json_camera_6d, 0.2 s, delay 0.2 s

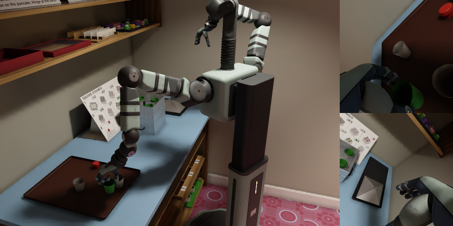R 189 -402 1699, 3 91 41, -66 -29 70, 81, tips 13 -10 103, 18 89 104, 3 90 105, -11 90 102. L -261 298 1252, 2 91 41, 100 -2 0, 43, tips 13 -11 105, 20 -67 105, 5 -67 105, -9 -34 51. Base. Camera 863, -3 -91 -42
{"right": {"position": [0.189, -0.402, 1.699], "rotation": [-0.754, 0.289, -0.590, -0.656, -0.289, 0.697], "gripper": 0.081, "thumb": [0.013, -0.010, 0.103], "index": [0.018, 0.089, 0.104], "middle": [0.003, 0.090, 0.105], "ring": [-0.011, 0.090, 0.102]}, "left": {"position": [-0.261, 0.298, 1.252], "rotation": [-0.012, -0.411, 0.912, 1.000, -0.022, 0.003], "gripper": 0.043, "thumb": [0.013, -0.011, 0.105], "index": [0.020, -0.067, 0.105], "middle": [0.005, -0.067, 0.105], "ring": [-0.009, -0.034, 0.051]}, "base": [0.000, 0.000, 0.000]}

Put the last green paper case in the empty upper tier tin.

{"right": {"position": [0.190, -0.402, 1.700], "rotation": [-0.754, 0.287, -0.591, -0.656, -0.289, 0.697], "gripper": 0.081, "thumb": [0.013, -0.010, 0.103], "index": [0.018, 0.089, 0.104], "middle": [0.003, 0.090, 0.105], "ring": [-0.011, 0.090, 0.102]}, "left": {"position": [-0.262, 0.220, 1.293], "rotation": [0.139, -0.408, 0.902, 0.990, 0.041, -0.134], "gripper": 0.028, "thumb": [0.013, -0.014, 0.105], "index": [0.020, -0.065, 0.105], "middle": [0.005, -0.065, 0.105], "ring": [-0.009, -0.035, 0.052]}, "base": [0.000, 0.000, 0.000]}
